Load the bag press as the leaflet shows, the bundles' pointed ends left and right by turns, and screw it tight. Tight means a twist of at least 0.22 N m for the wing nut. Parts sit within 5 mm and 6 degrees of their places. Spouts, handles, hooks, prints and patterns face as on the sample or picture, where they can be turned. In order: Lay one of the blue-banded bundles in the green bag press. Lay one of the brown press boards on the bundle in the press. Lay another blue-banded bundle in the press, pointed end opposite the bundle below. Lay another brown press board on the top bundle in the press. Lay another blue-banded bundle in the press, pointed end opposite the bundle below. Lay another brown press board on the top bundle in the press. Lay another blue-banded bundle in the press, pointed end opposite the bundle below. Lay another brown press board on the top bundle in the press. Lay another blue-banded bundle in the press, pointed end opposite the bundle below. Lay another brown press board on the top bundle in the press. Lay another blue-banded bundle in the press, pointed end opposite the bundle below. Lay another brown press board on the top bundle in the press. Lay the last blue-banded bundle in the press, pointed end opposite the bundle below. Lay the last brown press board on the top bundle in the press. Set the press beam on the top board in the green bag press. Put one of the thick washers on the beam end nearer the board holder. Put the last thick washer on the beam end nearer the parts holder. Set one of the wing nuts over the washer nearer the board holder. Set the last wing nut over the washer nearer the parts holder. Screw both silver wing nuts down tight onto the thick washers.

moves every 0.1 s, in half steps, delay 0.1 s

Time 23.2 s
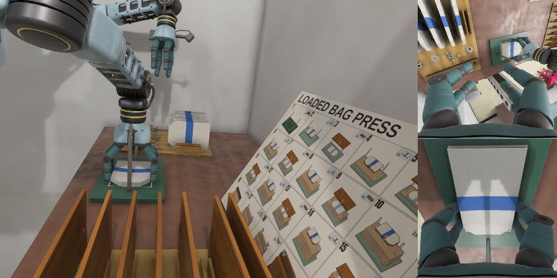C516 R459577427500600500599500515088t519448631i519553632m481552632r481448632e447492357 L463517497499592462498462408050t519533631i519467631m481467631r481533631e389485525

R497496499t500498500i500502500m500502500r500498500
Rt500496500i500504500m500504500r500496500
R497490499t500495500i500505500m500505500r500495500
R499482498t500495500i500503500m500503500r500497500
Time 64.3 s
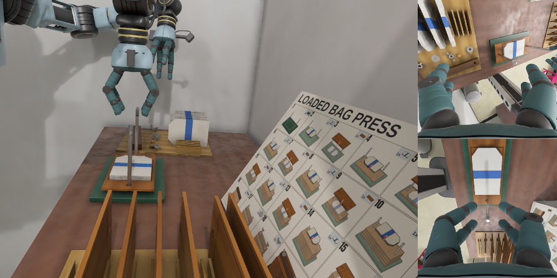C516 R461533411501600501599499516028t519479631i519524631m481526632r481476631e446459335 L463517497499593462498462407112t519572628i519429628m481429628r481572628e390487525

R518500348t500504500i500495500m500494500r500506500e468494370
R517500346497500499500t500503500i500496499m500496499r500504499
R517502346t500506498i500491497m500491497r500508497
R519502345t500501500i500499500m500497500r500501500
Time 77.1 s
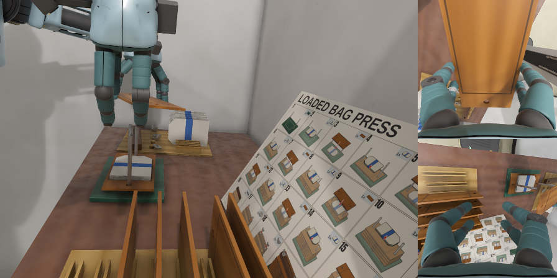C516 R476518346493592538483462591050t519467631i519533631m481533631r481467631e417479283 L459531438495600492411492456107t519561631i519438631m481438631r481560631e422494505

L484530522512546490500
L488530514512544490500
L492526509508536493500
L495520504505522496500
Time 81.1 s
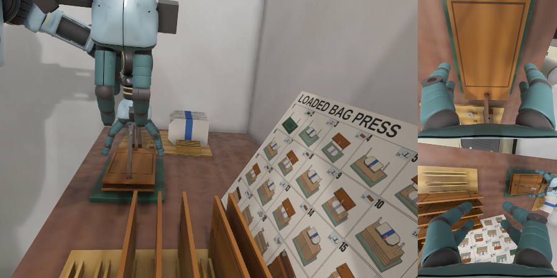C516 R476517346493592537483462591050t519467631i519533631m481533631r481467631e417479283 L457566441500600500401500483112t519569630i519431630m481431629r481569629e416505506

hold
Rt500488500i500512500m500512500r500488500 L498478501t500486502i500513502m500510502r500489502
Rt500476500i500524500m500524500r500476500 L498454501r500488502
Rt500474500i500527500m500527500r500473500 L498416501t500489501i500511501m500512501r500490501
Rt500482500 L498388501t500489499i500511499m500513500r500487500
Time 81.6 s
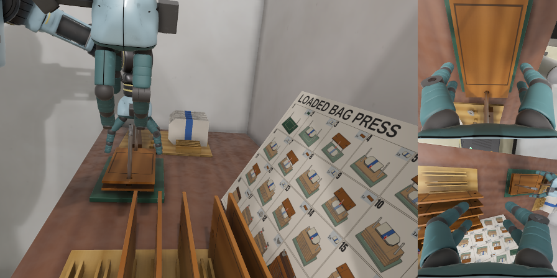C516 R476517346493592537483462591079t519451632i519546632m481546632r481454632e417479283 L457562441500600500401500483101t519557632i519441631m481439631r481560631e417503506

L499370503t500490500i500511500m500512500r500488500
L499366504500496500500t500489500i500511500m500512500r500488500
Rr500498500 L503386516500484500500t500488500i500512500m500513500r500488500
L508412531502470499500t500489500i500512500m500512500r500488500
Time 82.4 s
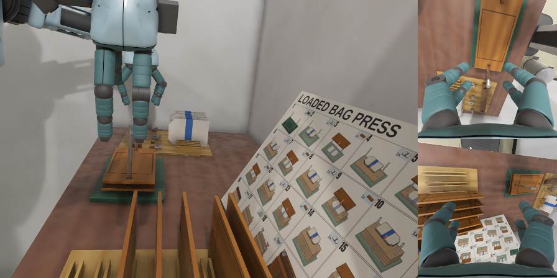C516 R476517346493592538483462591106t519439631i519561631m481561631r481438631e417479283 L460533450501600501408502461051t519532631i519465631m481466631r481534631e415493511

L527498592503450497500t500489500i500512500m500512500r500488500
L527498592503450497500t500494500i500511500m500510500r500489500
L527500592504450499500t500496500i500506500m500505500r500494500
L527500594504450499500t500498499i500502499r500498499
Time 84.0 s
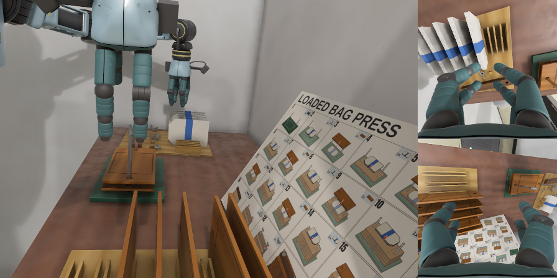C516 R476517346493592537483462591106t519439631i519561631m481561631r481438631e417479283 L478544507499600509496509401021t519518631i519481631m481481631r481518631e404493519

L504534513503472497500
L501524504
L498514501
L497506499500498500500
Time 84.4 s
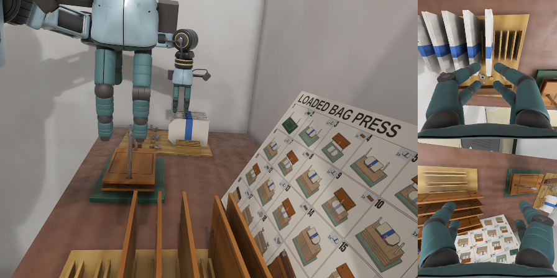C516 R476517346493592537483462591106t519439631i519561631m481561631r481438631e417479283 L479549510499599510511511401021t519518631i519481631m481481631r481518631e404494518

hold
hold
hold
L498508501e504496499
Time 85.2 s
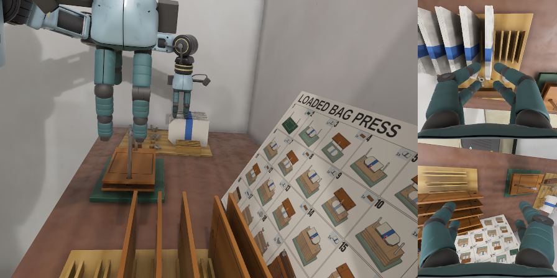C516 R476517346493592537483462591106t519439631i519561631m481561631r481438631e417479283 L479555510499599510512510401021t519518631i519481631m481481631r481518631e405495518

L498540501
L497524499500500500500
hold
hold
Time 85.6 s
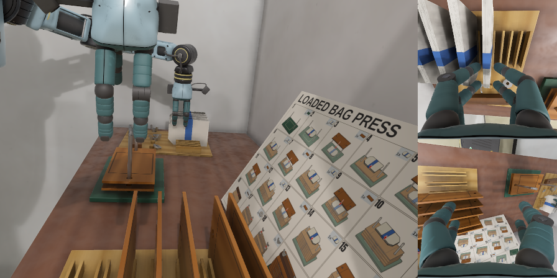C516 R476517346493592537483462591106t519439631i519561631m481561631r481438631e417479283 L479560510499600509512510401021t519518631i519481631m481481631r481518631e405496517

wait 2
L499498503t500495500i500505500m500505500r500495500
hold
L497498503t500494500i500505500m500505500r500495500
Lt500494500i500505500m500505500r500495500
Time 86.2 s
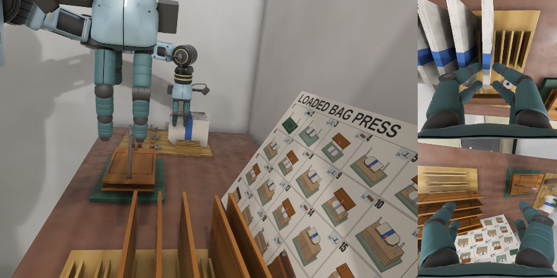C516 R476517346493592537483462591106t519439631i519561631m481561631r481438631e417479283 L479560511499600510512510401013t519514631i519485631m481485631r481515631e405496517

Lt500495500i500505500m500505500r500495500
R498498501 Lt500499500i500501500m500505500r500495500
R500498513 Lt500493497i500510496m500509496r500491496
R502498527 L498498501t500481490i500528484m500526485r500474485
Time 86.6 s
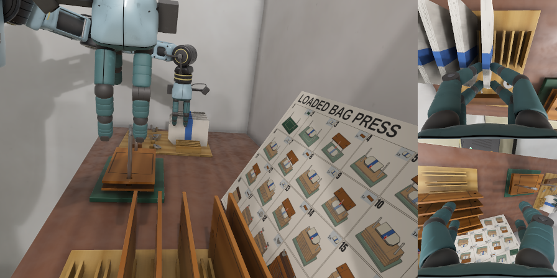C516 R476517346493592537483462591106t519439631i519561631m481561631r481438631e417479283 L479560511499600510512510401009t519511632i519486632m481488632r481512632e405496518

R505498557e535490525 L498492501t500471482i500541470m500539470r500461470
R509498583 L498476501t500470479i500543464m500542465r500458465
R514498605 L498444501i500543465m500541466
R515496615 L499410498497500499500t500471481r500459466
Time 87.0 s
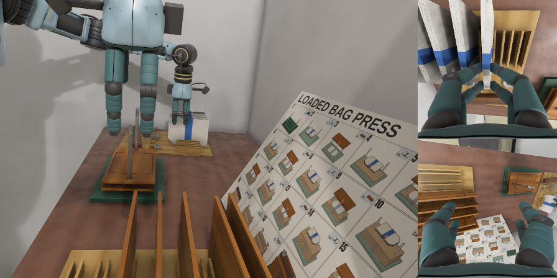C516 R477517356493593537483462591106t519439631i519561631m481561631r481438631e424478288 L479558511499600510512510401004t519509630i519488631m481490630r481510631e404495518

R513496617 L498384492489500497500t500472481
R514496619 L495370483478498496500
R514496619e565488580 L490370461465498494500
R516496619 L487380439456498495500
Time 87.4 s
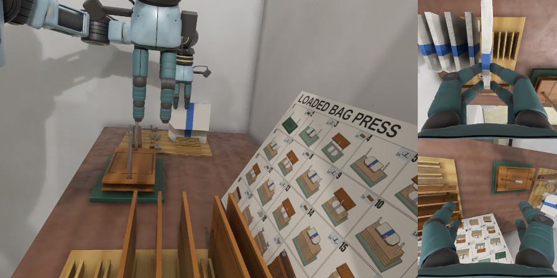C516 R480517375492593537483462591106t519439631i519561631m481561631r481438631e435477299 L479541509500600503512503401004t519508630i519488631m481490630r481510631e403490520

R516496619 L485412412450498493500
R516498619 L481446393448498493500
R516498619 L481474378448498493500
R514498619e542490606 L479490372448498493500
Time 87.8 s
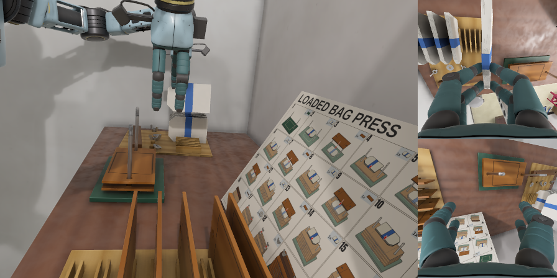C516 R483517394492593537483463591106t519439631i519561631m481561631r481438631e444475314 L477527495505597477513476404004t519508630i519488631m481490630r481510631e400489521

R513496617499502498500 L479496371448498493500
R515496617 L478500369446498494500
R514496611 L476500369445498492500
R512496599 L478500369445498492500
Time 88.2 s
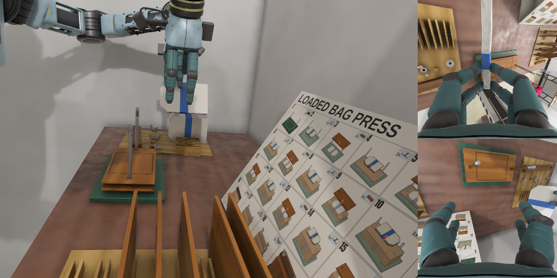C516 R486516413492593536483463591106t519439631i519561631m481561631r481438631e449474332 L474526474508587451512450414004t519508630i519488631m481490630r481510631e397492522

R508498573 L478500369447498491500
R504500545 L478502369447498491500
R501512525 L480502374447498491500
R498526515 L481502386446498494500e492528496
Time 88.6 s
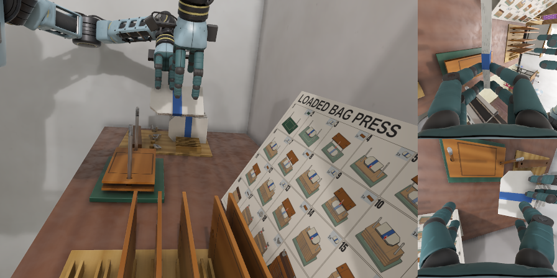C516 R488516425493593536483463591106t519439631i519561631m481561631r481438631e449474342 L471526453513569428510427432004t519508630i519488631m481490630r481510631e394496522

R495548518 L484502409450498495500e492528496
R493562523e503526522 L488502435456498495500
R493560523e500520519 L493500463469498495500
R493546519e498518515 L496500480
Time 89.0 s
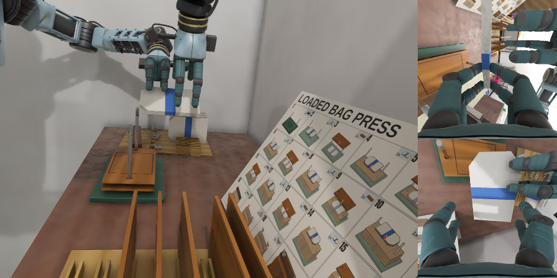C516 R487524429493593536483463591106t519439631i519561631m481561631r481438631e450477345 L469526439515548413508412453004t519508630i519488631m481490630r481510631e393500522

R496528508 Lt500472482i500543464r500459465
hold
hold
hold
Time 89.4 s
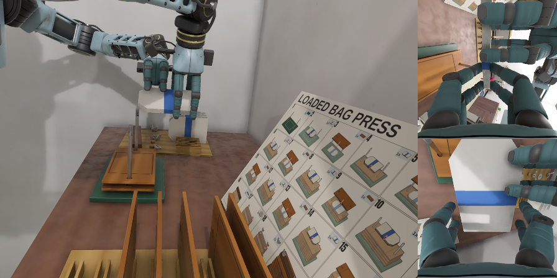C516 R487529431493593536483463591106t519439631i519561631m481561631r481438631e449479346 L469526437516543411507410458004t519508630i519488631m481490630r481510630e393501522

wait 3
R497498497
L496498495
hold
R497498497
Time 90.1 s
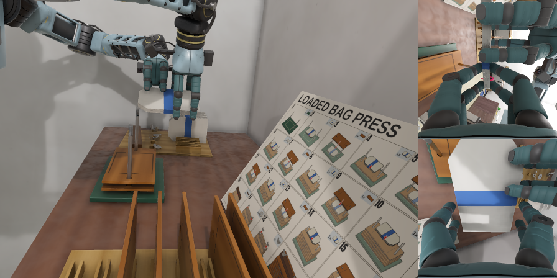C516 R487529431493593536483463591106t519439631i519561631m481561631r481438631e450479345 L469526437516543411507410458004t519508630i519488631m481490630r481510630e393501522

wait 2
Rt500511500i500489500m500488500r500512500
R497500497501500502500 Lt500473483
Rt500510500i500489500m500489500r500511500
R497500499t500498500i500501500m500501500r500499500
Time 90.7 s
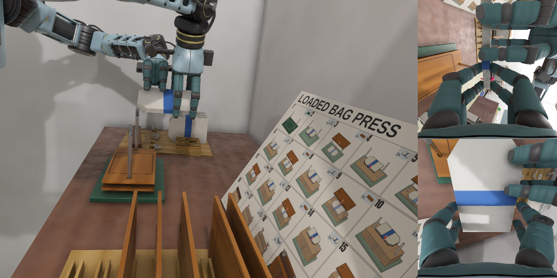C516 R487529430493593536483463591090t519447631i519553632m481553631r481446631e450479345 L469526437516543411507410458004t519509630i519488631m481490630r481510630e393501522

Rt500501501i500496502m500496502r500504502 L499500498
hold
Rt500506500i500492501m500492501r500509501
hold
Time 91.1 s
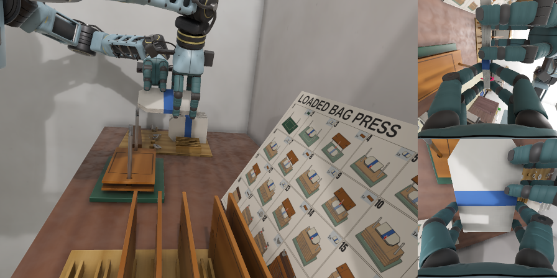C516 R487529431492593537483463591090t519446632i519552632m481552632r481446632e449479346 L469527437516543411507410458004t519509630i519488631m481490630r481510630e393501522

Ri500494500
hold
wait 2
L497500497t500485493i500526485m500524486r500476486
Lt500499500i500499500m500500501r500501500
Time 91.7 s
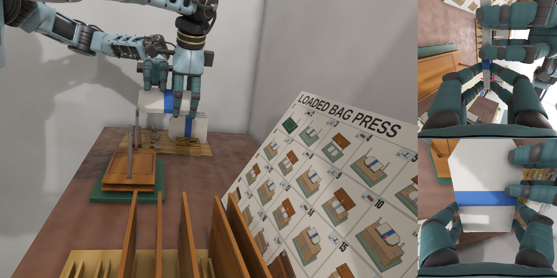C516 R487529431492593536483463591089t519447631i519552632m481552632r481447631e449479346 L469526437516543411507410458005t519509630i519488631m481490630r481510631e393501522

Lt500502500i500498500m500498500r500502500
L497500499t500504500i500496500m500496500r500504500
Lt500511500i500490500m500490500r500510500
L497502499t500524499i500477499m500477499r500523499
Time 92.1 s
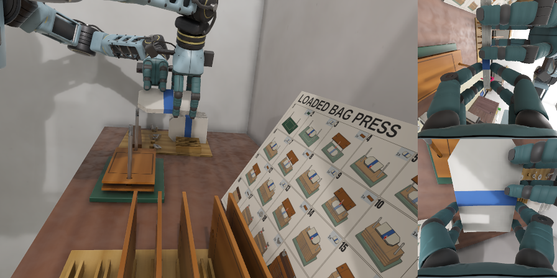C516 R487529431492593537483463591089t519447631i519552632m481552632r481447631e449479346 L469527437516543411507410458014t519514631i519484631m481485631r481515631e392501522

L497502499t500520500i500482500m500480500r500519500
L498502501t500513500i500489500m500487500r500513500
L496498508t500503501m500496500
L495492516
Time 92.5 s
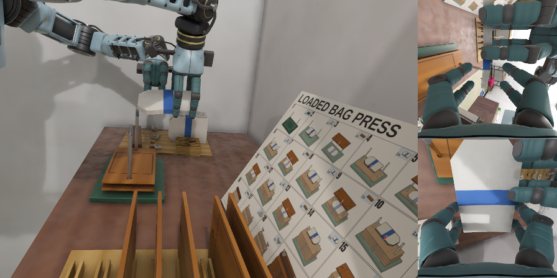C516 R487529431492593537483463591089t519447631i519552632m481552632r481447631e449479346 L469527438516543411507410458050t519533631i519467631m481467631r481532631e392501522

R495498497500498500500 L491482538502500499500
R491498499499494498500 L487472560506500500500
R482498503498482494500 L487470579517504501500
R475498506496470493500 L486474590530508503500
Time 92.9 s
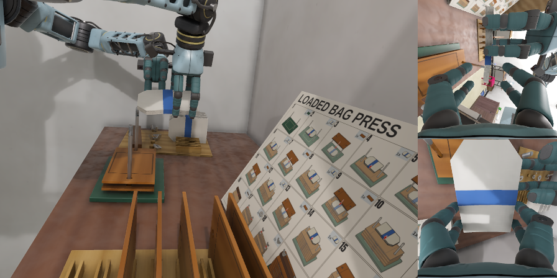C516 R486529431492593536480463591089t519447631i519552632m481552632r481447631e449479346 L468524446516546412507411455050t519533631i519467631m481467631r481533631e388497524

R469498508495460491500 L488478602541510504500
R465498509493454490500 L490480614547512504500
R464498511492452488500 L488482623550512505500
R460498512492450488500 L487482628552514505500e509470501
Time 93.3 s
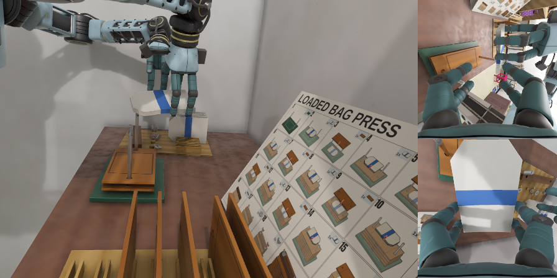C516 R481529433489595530457468585089t519447631i519552632m481552632r481447631e449479349 L466521464510565425505424435050t519533631i519467631m481467631r481533631e387492525

R460498512492450488500 L487482628552514505500e515474500
R459498511493450490500 L487480626552514505500
R459498511493450490500 L489482619552512505500
R459498511493450490500e495486531 L488482610552512505500
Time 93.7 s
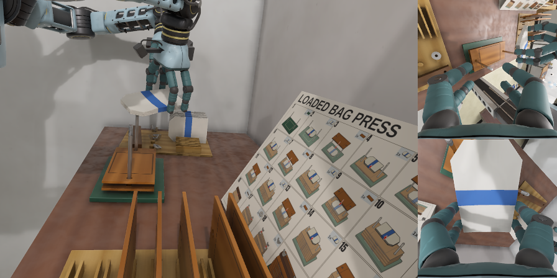C516 R475529435488597523433475570089t519447631i519552632m481552632r481447631e449478352 L464519485503583445501445417050t519533631i519467631m481467631r481533631e388488526

R460498512492450488500e494490529 L492486582541510504500
R459498511492450488500e494488529 L493490552530506503500
R459498511492450488500
R459500511493450490500
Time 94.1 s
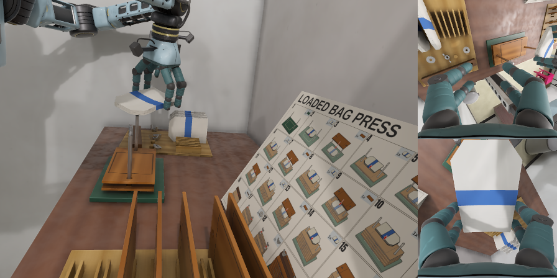C516 R469529437489598515415483549089t519447631i519552632m481552632r481447631e448476356 L463518497500592461498461408050t519533631i519467631m481467631r481533631e389486525

R460506512493450490500 L498498501
R460518512493452490500
R460542512492452488500
R459568511492450488500
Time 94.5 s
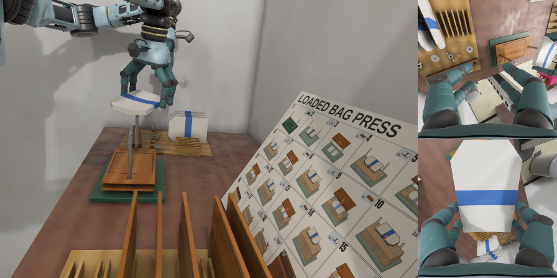C516 R463532439492599508404490525089t519447631i519552632m481552632r481447631e447476360 L463518497500593462498462407050t519533631i519467631m481467631r481533631e390486525

R461590510492450488500e492532528
R467604508493450490500e491534532
R475608506493454490500e489542531
R484604501495458489500e490540528
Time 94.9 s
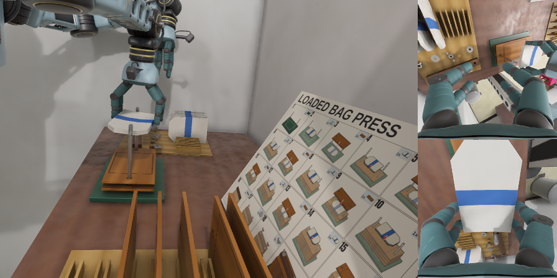C516 R458548441497600502400497497089t519447631i519552632m481552632r481447631e446482365 L463518497500593462498462407050t519533631i519467631m481467631r481533631e390487525

R489582499498470492500e492538521
R495558497
R497532497499494498500
hold
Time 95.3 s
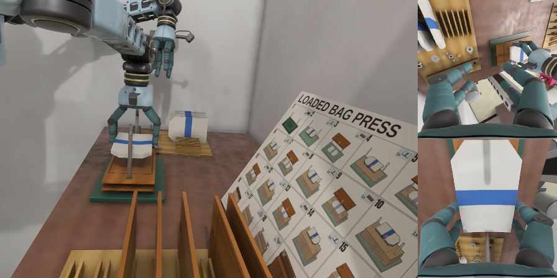C516 R457559441500600500401500484089t519447631i519552632m481552632r481447631e445487367 L463518497500593462498462407050t519533631i519467631m481467631r481533631e390486525

hold
R497500499
hold
hold
R499510498
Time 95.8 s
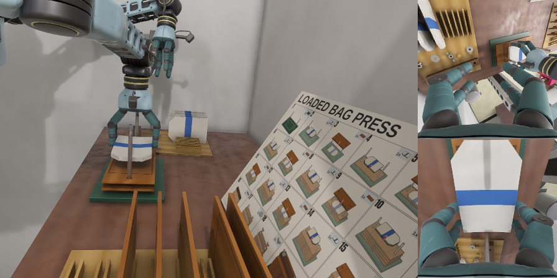C516 R457560441500600500401500484089t519447631i519552632m481552632r481447631e444487367 L463518497500593462498462407050t519533631i519467631m481467631r481533631e390486525

R499522498
R499538498
R497546499
R497540499
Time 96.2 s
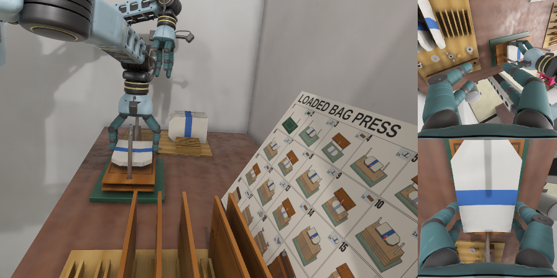C516 R457565441500600500401500484089t519447631i519552632m481552632r481447631e444490368 L463518497500593462498462407050t519533631i519467631m481467631r481533631e390486525

R497528497
R497514497
hold
hold
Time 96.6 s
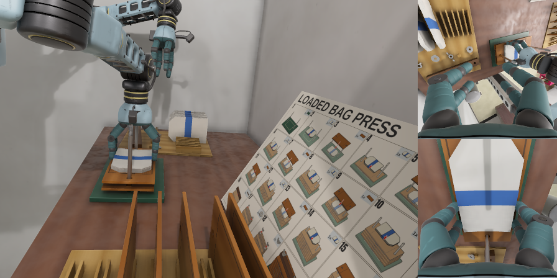C516 R457569441500600500401500484089t519447631i519552632m481552632r481447631e443492369 L463518497500593462498462407050t519533631i519467631m481467631r481533631e390486525

hold
Rt500502500i500497500m500497500r500503500
R499496498t500499500i500499500m500499500r500499500
Rt500498500i500502500m500502500r500498500
Rt500496500i500504500m500504500r500496500
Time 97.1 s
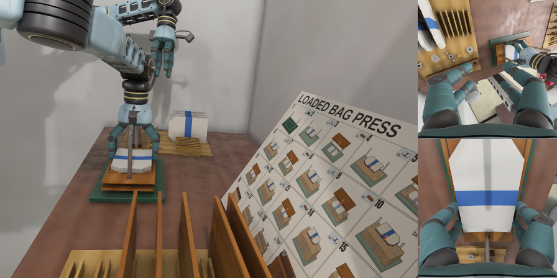C516 R457569441500600500401500484091t519446631i519553632m481553631r481446631e443492369 L463518497500593462498462407050t519533631i519467631m481467631r481533631e390486525

R497490499t500496500i500505500m500504500r500496500
R497482497t500496500i500503500r500498500
R497472497t500498500i500502500m500502500r500499500
R497470497m500502500r500499500
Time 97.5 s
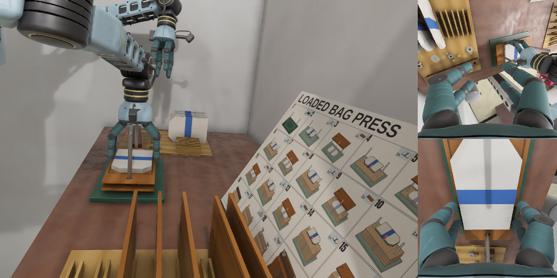C516 R457566441500600500401500484100t519441631i519557632m481557631r481442631e444491368 L463518497500593462498462407050t519533631i519467631m481467631r481533631e390486525

R497476497i500501500
hold
hold
hold
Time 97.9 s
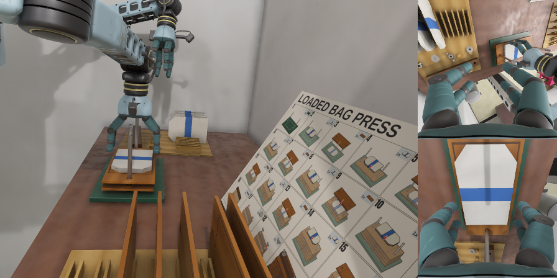C516 R457564441500600500401500484101t519441631i519558631m481558631r481441631e444490368 L463518497500593462498462407050t519533631i519467631m481467631r481533631e390486525

R499498498
hold
R499486498t500513500i500489500m500489500r500512500 Lt500512500i500488500m500488500r500512500
R497464499 Lt500524500i500476500m500476500r500524500
R497430499t500512500i500489500m500489500r500511500e505460496 Lt500534499i500466499m500466499r500534499
R497396497t500512500i500490500m500490500r500511500 Lt500529496i500470496m500470496r500530496
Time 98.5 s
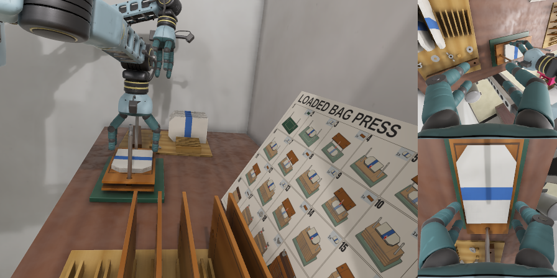C516 R457560441500600500401500484082t519452631i519550632m481550632r481450631e444487367 L463518497500593462498462407079t519548632i519454632m481454632r481546632e390486525

R500374494t500513500i500489500m500489500r500511500 Lm500480496
R500364485t500512500i500489500m500489500r500511500
R504384465t500512500i500489500m500489500r500511500 Li500496498
R511418436t500512500i500489500m500489500r500512500e515456441
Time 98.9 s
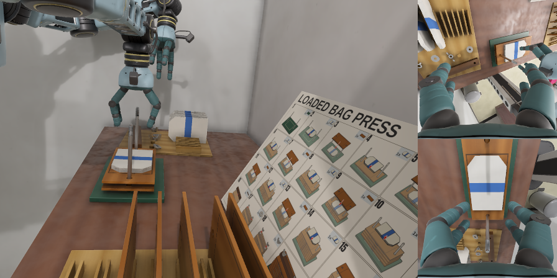C516 R457541440500600500401500484057t519466631i519539632m481539632r481462631e446477364 L463518497500593462498462407112t519571628i519430628m481429628r481570628e390486525

R520454402500500500500t500512500i500488500m500488500r500512500e520470410 Lr500501500
R528478374t500512500i500488500m500488500r500512500e520484383
R531492356t500505500i500487500m500487500r500513500e514492370
R531498350t500505500i500492499m500492499r500506499e504496365
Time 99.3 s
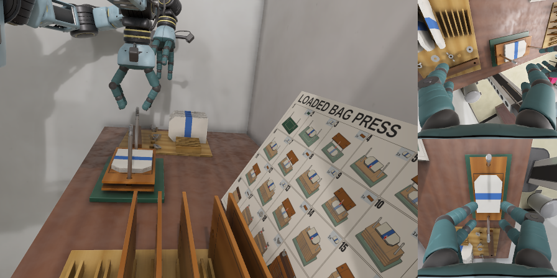C516 R461533426501600501401501484030t519480631i519526632m481526632r481475631e449473346 L463518497500593462498462408112t519572628i519429628m481429628r481572628e390487525

R530500348498500501500i500493499m500493499r500506499e493500362
R530500348e482500367
R530502346t500505499i500492498m500492498r500508498e472506370
R532504346t500502500i500498500m500498500r500502500e463508375
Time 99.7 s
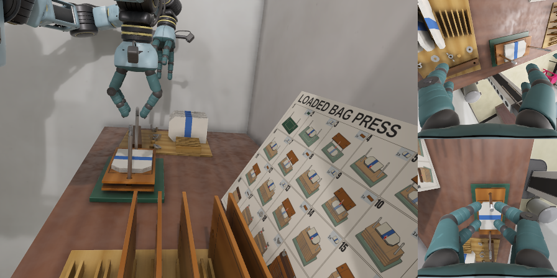C516 R466533402501600501401501484019t519483631i519518631m481518631r481481631e447473324 L463518497500593462498462408112t519572628i519429628m481429628r481572628e390487525

R532508346t500505498i500493498m500494498r500506498e454508380 Le508506498
R532516346t500498500i500501501m500501501r500499501e446508387
R530524348
R531528350497500499500i500503501
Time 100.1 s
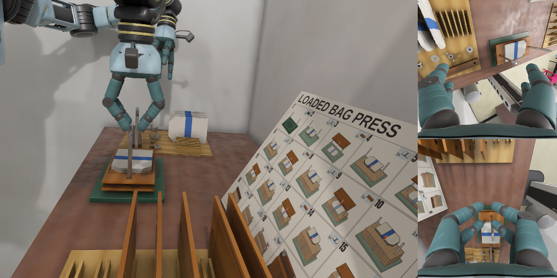C516 R471534378501600501401501484012t519486630i519514630m481514630r481485630e439475305 L463518497500593462498462407112t519572628i519429628m481429628r481572628e390487525

R531532350
R531532350
R529534357m500501500
R525534371
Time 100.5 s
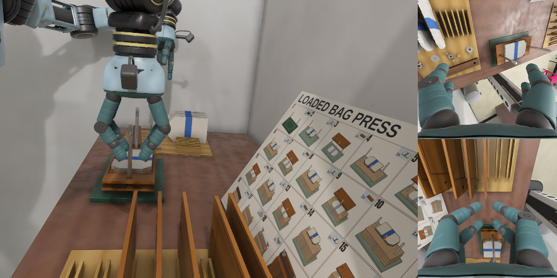C516 R477539354501600501401501484016t519484631i519516631m481516631r481484631e428478291 L463517497500593462498462407112t519572628i519429628m481429628r481572628e390488525

R518532398
R512530431e478506482
R505522463499500498500
R502514485
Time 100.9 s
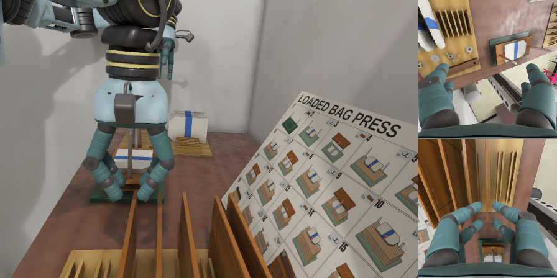C516 R480544338501600500401501484017t519484631i519516631m481517631r481484631e422480287 L463517497500593462498462407112t519572628i519429628m481429628r481572628e390487525

hold
hold
hold
hold
hold
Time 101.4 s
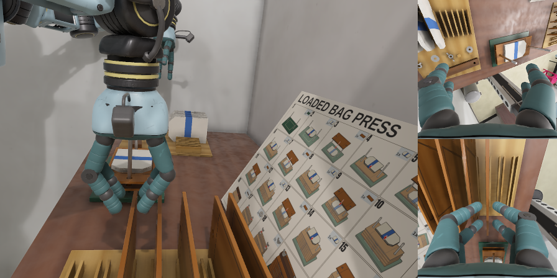C516 R480546337502600500401502484017t519484631i519516631m481517631r481484631e422480286 L463517497500593462498462407112t519572628i519429628m481429628r481572628e390487525

hold
R498500501
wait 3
R498506501
R494514502
R495522504
R493528504
R494534502
